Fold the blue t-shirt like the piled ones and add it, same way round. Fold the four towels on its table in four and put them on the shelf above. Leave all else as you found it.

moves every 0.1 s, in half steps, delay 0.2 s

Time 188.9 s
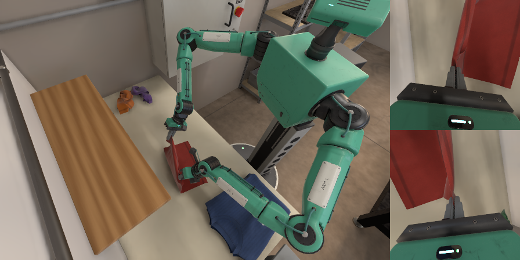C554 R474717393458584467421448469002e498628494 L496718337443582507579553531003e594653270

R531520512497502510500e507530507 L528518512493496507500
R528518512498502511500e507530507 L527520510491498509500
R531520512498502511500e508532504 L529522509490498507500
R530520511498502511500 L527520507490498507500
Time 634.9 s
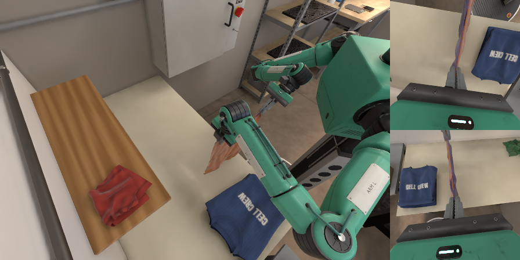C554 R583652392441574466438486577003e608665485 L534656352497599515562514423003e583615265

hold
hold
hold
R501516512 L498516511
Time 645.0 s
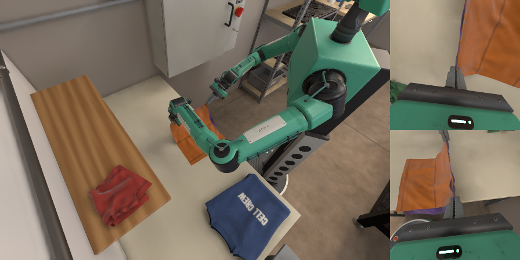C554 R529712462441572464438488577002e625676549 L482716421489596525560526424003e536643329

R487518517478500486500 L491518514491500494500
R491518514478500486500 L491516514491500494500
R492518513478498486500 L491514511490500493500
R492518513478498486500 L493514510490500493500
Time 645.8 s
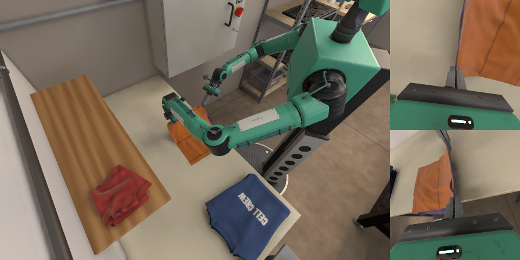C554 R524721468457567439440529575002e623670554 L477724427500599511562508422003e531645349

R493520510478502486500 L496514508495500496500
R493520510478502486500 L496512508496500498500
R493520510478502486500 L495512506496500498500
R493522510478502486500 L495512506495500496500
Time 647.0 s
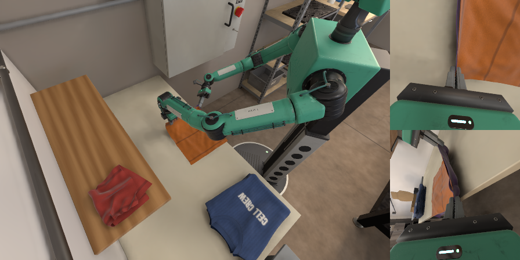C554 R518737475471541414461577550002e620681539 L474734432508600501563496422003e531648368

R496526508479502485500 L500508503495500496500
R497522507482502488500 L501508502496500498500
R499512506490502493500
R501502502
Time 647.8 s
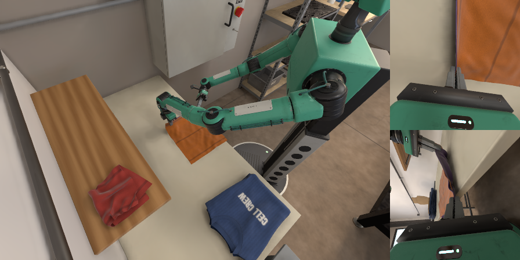C554 R516743477473529408471588536002e615684531 L473736433511599498562492422003e532649374

R503498500
R503496500501500502512
hold
hold
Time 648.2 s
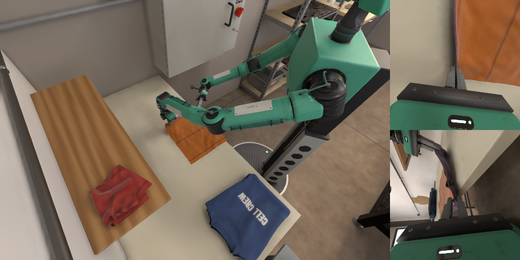C554 R517743477473529408471588536024e615684531 L473736433511599498563492422003e532649374

hold
hold
R513486538
R522476568502498499500e514480544
R531476547512494503500e523478552
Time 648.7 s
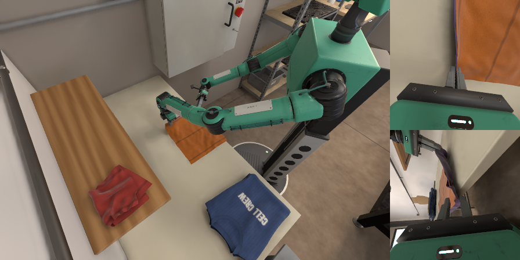C554 R517742477473529408470588536024e615684531 L473736433511599498563492422003e531649374

R535480497523490511500e529482543
R546486457528490512500
R556488437529490513500
R562490428529488513500
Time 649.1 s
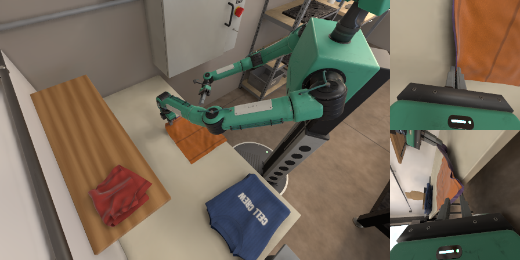C554 R523738484475538411465582545024e621680541 L473736433511599498563492422003e531649374

R562488428528488512497
R555488433530490511500
R549488438530490508495e486472525
R541486441531490505500
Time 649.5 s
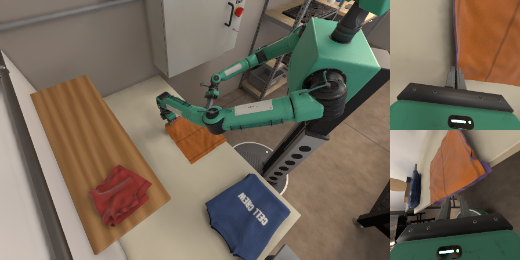C554 R537736467478557421453565560021e629676550 L473736433511599498563492422003e532649374

R537488441532490504496
R534488441532492504500
R533486439534492503496
R530486439534492503500
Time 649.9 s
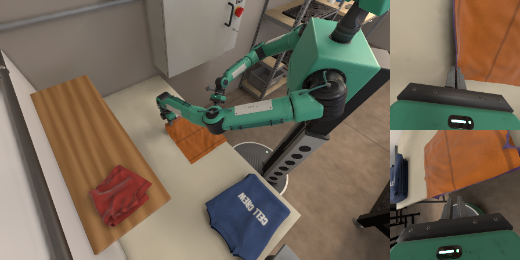C554 R545734455480574435446547570012e623672552 L473736433511599498562492422003e532649374

R527488438534492503500
R526490437532492504500
R524492434532492504494
R525496428533492501500
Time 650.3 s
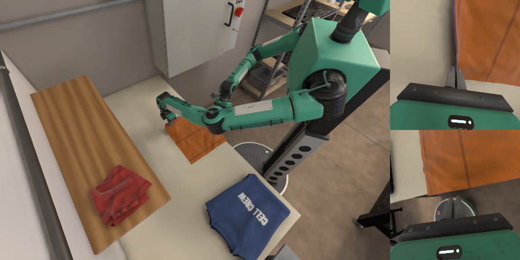C554 R551732442482587454441528576006e614675543 L473736433511599498563492422003e532649374

R525500422533494498500
R524512416531496495500
R517522414530496493500e439512388
R513530409527498493500e445508379
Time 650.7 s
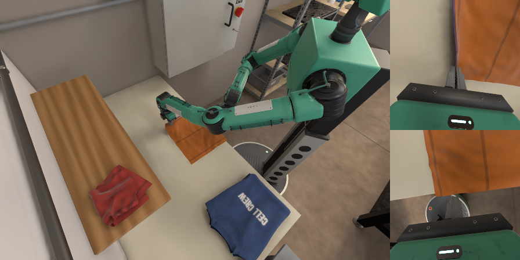C554 R556733426484596475438510578000e602679525 L473736433511599498563492422003e532649374

R509530417524498492500
R508518450514498495500
R504504482
R503500500500500500500
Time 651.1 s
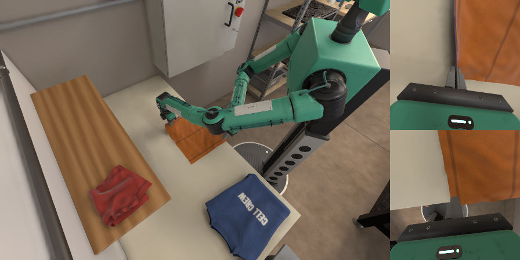C554 R557739410489599491437500578000e594680506 L473736432511599498563492422003e532648374

hold
hold
hold
R500504500502500499500
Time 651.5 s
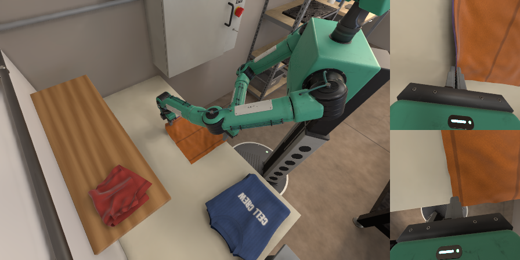C554 R558739410489599491437500577000e593681502 L473736433511599498562492422003e532648375

R498508501504502495500
R498510501505502494500
R498510501505500494500
R498512501505500494500
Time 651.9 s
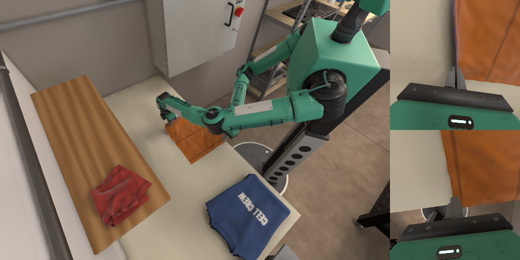C554 R557741409492599494437500578000e592680500 L473736432511599498563492422003e532648374

R498510501504500495500
hold
hold
R503498500500500500500
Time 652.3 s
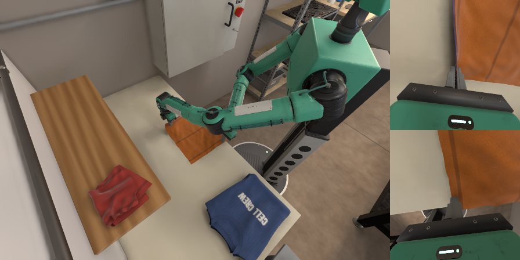C554 R556743409496600497437500578000e592680498 L473736432511599498563492422003e532648374

hold
hold
hold
R502500503
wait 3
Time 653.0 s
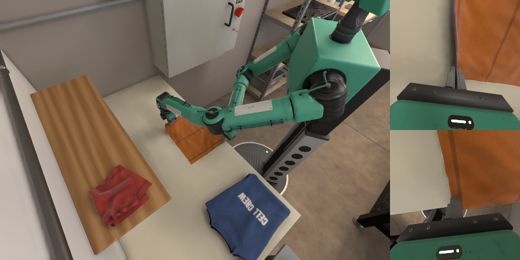C554 R557743410496600497437500578000e592680498 L473736432511599498563492422003e532648374

R501500502
R501504502
R503508500
R503510500
R503510500
R501510502
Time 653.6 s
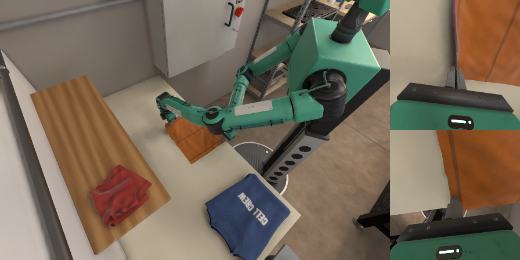C554 R557744410496600496437500578000e592681498 L473736432511599498563492422003e532648374

hold
hold
hold
R501508502
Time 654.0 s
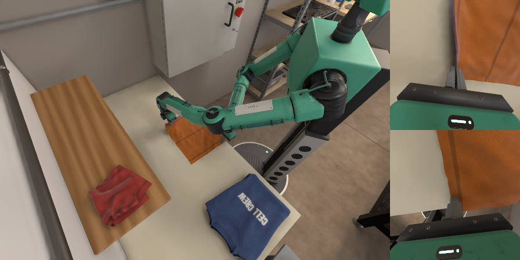C554 R557745410496600497437500578000e592681497 L473736433511599498563492422003e532648375

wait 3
L500498503
L496498505
L497498507
L499498506
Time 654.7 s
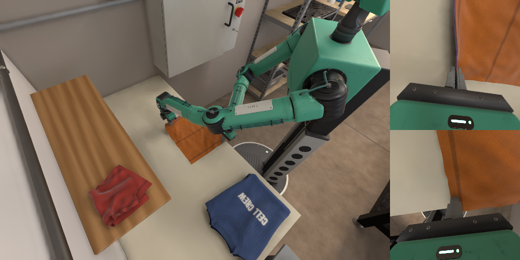C554 R557745410496600497437500578000e592681497 L472736433511599498562492422003e532648376

L499498506
L498496504
L498496504
L498498504
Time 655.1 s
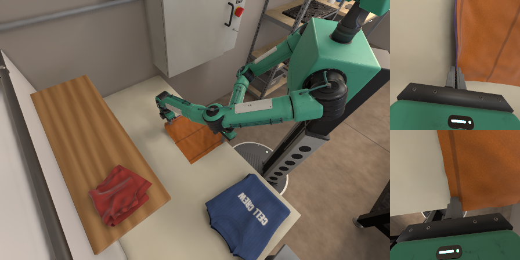C554 R557745410496600497437500578000e592681497 L471736434511599498563492422003e532648379

L499498506
L497498507
L497498507
L498498504
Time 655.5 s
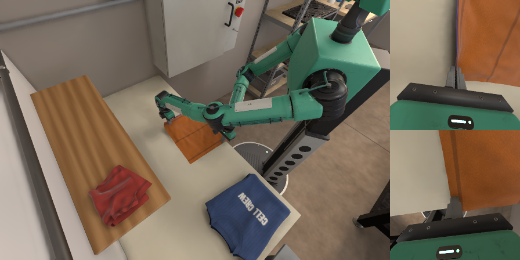C554 R557745410496600497437500578000e592681497 L471737435511599498562492422003e532648382

L498496504
L499496506
L499496506
L498498504
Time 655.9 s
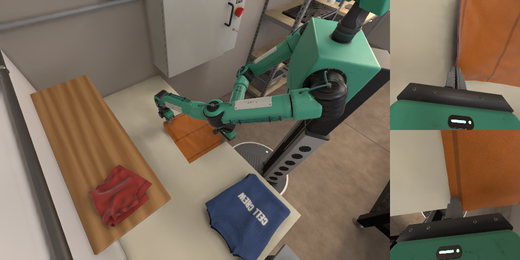C554 R557745410496600497437500578000e592681497 L470737437511599498562492422003e533648385

L498498504
hold
L503496500
hold
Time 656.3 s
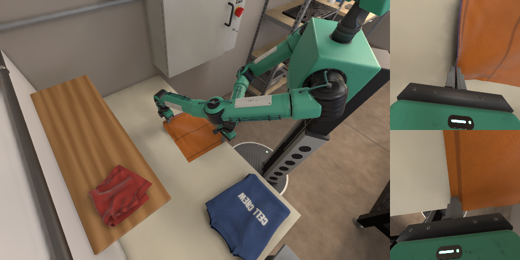C554 R557745410496600497437500578000e592681497 L469737438511599498562492422003e533647388

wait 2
L500496503501500502500
L498496504504500505500
L496496505505500504500
L497498502505500504500
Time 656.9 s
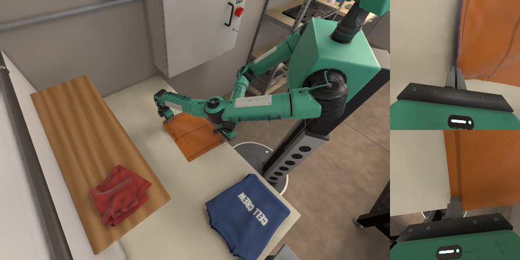C554 R557745410496600497437500578000e592681497 L468736438510600499563493422003e533647387

L496496505506500505500
L496496505506500505500
L495496504506500505500
L496498505506500505500
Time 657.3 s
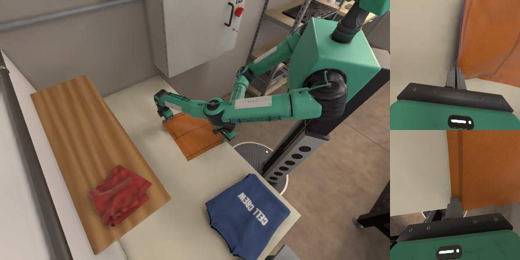C554 R556745410496600497437500578000e592681497 L467736439506600503563498422003e533648384

L498498504505500504500
L496496505505500504500
L495496504506500505500
L495498504506500505500
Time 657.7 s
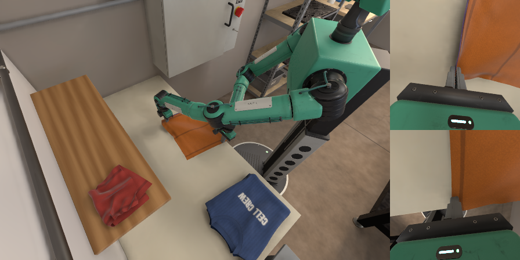C554 R556745410496600497437500578000e592681497 L466736440504600507563503422003e533648382

L495498504506498505500
L496496505506498505500
hold
hold
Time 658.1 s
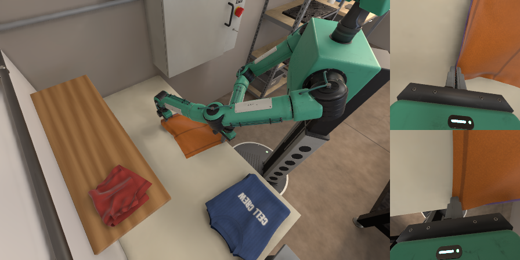C554 R556745410496600497437500578000e592681497 L464736441500599511563509423003e532649379

R504510502 L501498502
hold
hold
L502496499500500500509
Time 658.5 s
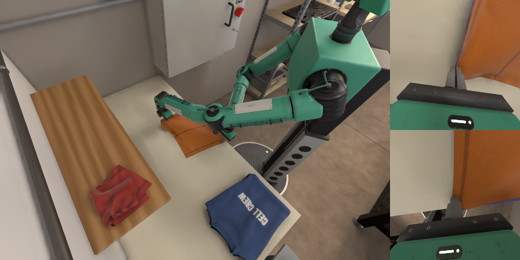C554 R556745410496600497437500578000e592681497 L464736441499599512563510423003e532649380

hold
L501498502501500502509
hold
hold
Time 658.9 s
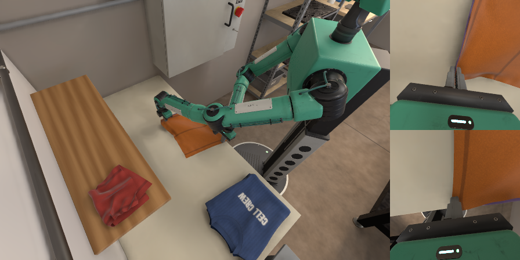C554 R556745410496600497437500578000e592681497 L464736441500599512563510423004e532649379

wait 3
L498496501501502502500
hold
L498498501502500503500
L498498501
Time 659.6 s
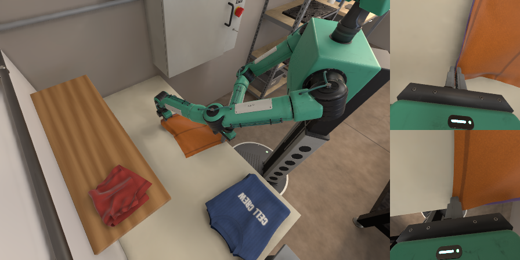C554 R556745410496600497437500578000e592681497 L463736441499599513562511423004e532649380

L497498502
L497496502502500503500
L497496502
hold
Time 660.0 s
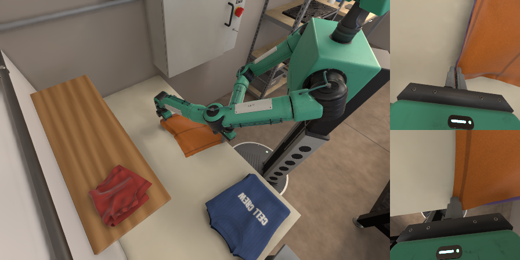C554 R556745410496600497437500578000e592681497 L463736442497599514562513423004e533649379

L501498502
L501498502501500502509
hold
hold
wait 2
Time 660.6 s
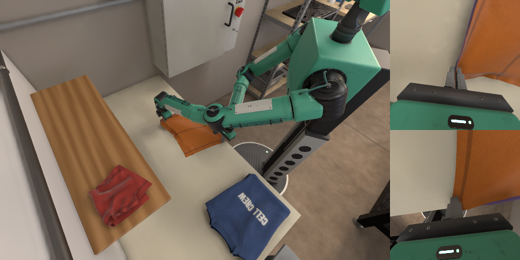C554 R556745410496600497437500578000e592681497 L462736442497599515562514423004e533649379

hold
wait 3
L498496501
L497496502501500502500
L497498502
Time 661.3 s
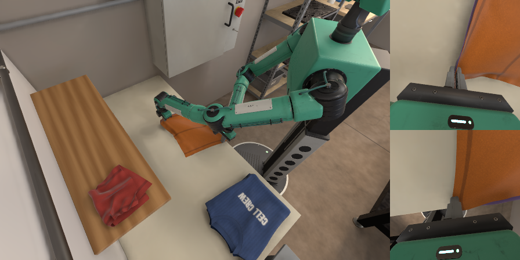C554 R556745410496600497437500578000e592681497 L462736442497599515562514423005e533649379

L497498502502500503500
L497496502502500503509
L497496502
L497496502502500503500
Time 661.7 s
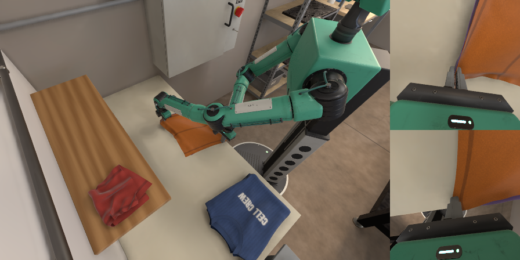C554 R556745410496600497437500578000e592681497 L461736443496599516562515423005e533649380

L496496505504500502509
L497498502
L497498502501500502500
L498496501500500503509
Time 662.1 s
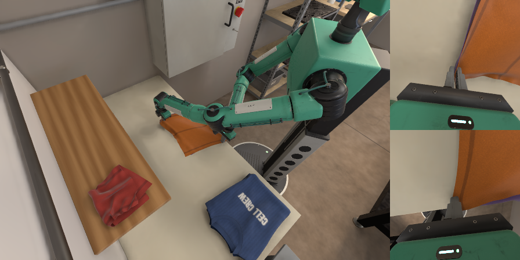C554 R556745410496600497437500578000e592681497 L460736443495598517562517423006e533649381

hold
hold
hold
hold
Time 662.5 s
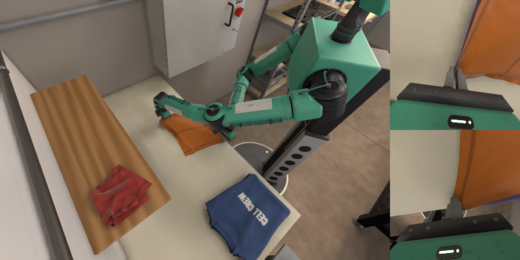C554 R556745410496600497437500578000e592681497 L460736443495598517562517423006e533649381

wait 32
L500496500501500502490
hold
hold
hold
hold
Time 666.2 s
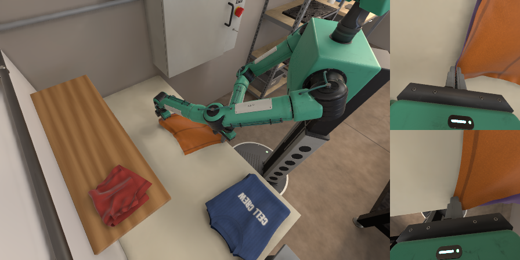C554 R556745410495600497437500578000e592681497 L460736443495598518562517423003e533649380

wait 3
L508498494496500498500
L515498489494500495500
L518496487494500495500e495492496
L519496486492500496500
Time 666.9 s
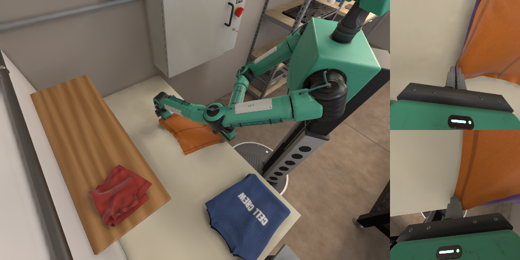C554 R556745410496600497437500578000e592681497 L461736442496599516562515423003e533649380

L518498484492500496500
L519498486493500493500
R504508502 L519498486493500493500
L521498488493500493500
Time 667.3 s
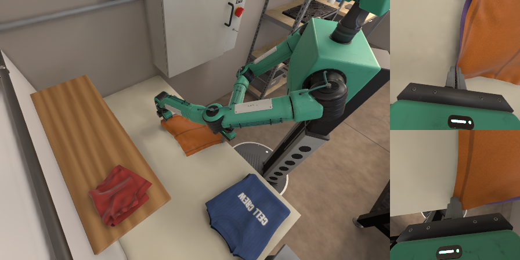C554 R556745410496600497437500578000e592681497 L465736439500599511562508422003e532648377

R504510502 L519498486491500494500
L519498486491500494500
L519498486493500493500
L519500486493500493500
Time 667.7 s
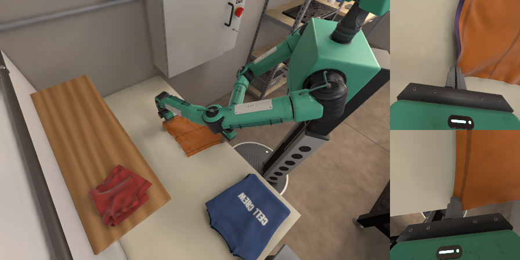C554 R556745410496600497437500578000e592681497 L468736437505600505563501422003e531648376

L519500486493500493500
L519498486491500494500
hold
hold
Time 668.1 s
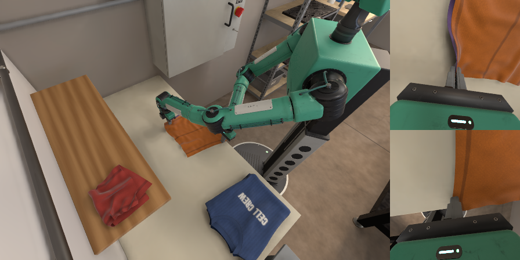C554 R556745410496600497437500578000e592681497 L472736434510600499563494422003e531648375

L503498500
hold
R501494502
R497476507
R490458517
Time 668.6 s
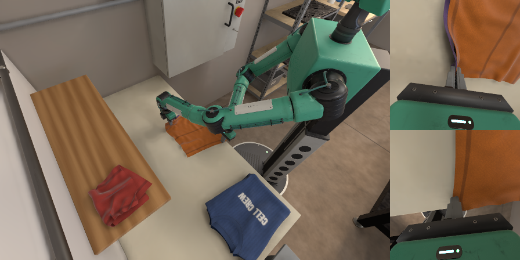C554 R556745410496600497437500578000e592681497 L473736433510599498562492422003e531648375

R476460535
R461472553498500501500
R453484561
R450490561
